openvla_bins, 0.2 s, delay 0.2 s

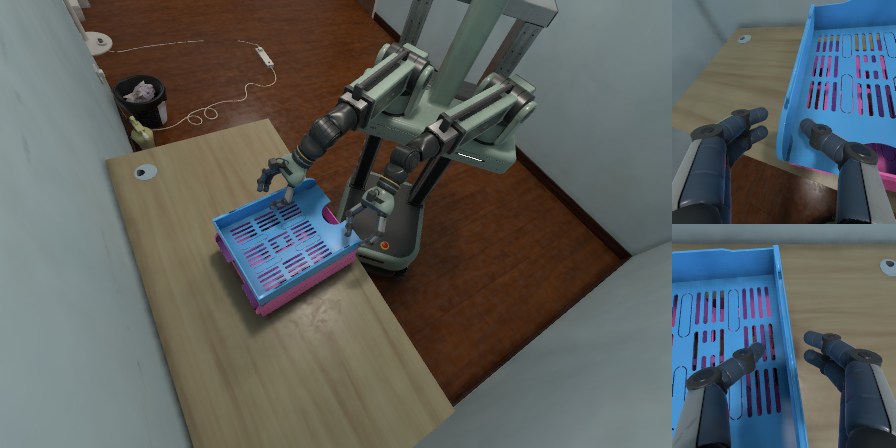R -189 -78 850, -66 58 48, -49 -81 31, 43, tips 0 -30 145, 12 30 146, -12 30 146. L 56 36 828, -51 85 14, -74 -52 43, 35, tips 0 26 145, 12 -25 146, -12 -26 146. Camera 894, 15 -50 -85

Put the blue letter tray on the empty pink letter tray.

136 115 114 128 128 128 87 128 128 128 128 128 128 128 128 128 139 114 115 128 128 128 69 128 128 128 128 128 128 128 128 128
